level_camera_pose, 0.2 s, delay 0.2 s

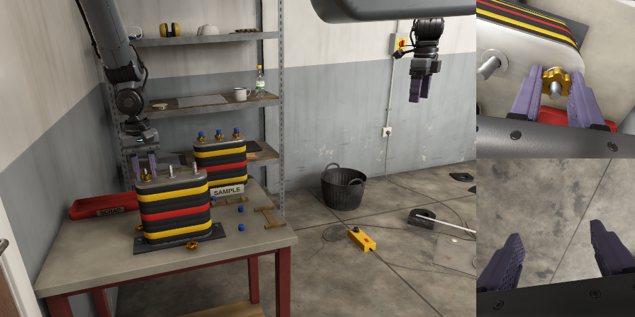R 580 224 1074, 0 100 0, 71 0 71, 76. L -275 351 831, 0 100 0, -93 0 -36, 31. Base. Camera 573, -2 36 93, 100 5 0
R645556519500600500571500571076 L431588458500600500407500464031 B500500500

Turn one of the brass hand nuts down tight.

R645556518 L431588458500600500416500554000
